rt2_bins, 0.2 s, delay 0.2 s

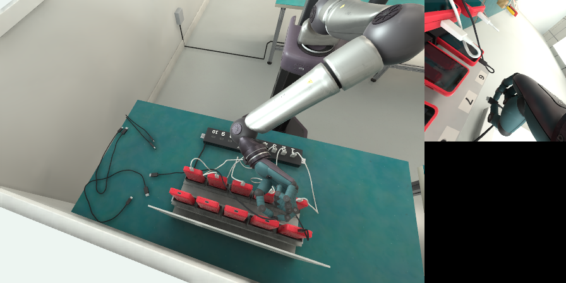R 719 -57 272, 100 2 1, -2 100 2, 1, tips 18 34 107, 19 57 109, 6 45 63, -10 43 56, -22 41 51. Base. Camera 790 -157 754, -42 -18 -89, -29 96 -6

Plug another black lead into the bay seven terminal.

0 127 128 115 129 125 130 255 128 128 128 128 128 128 128 128 128 128 128 128 128 128 128 128 128 128
